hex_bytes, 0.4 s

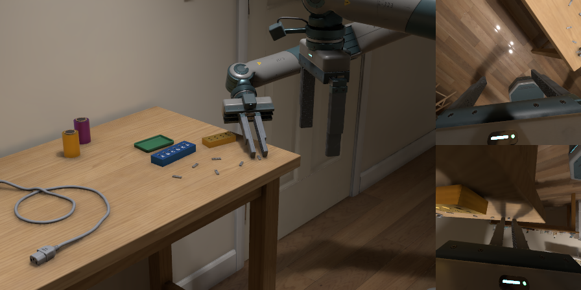R 99 644 1457, 16 45 -88, 98 0 18, 19. L 184 450 1095, 0 100 0, -21 0 98, 128. Camera 660, 0 40 92, 100 0 0

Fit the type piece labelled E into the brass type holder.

7EE7FF7EF7D37F5810DA28007FD8008008007FF000
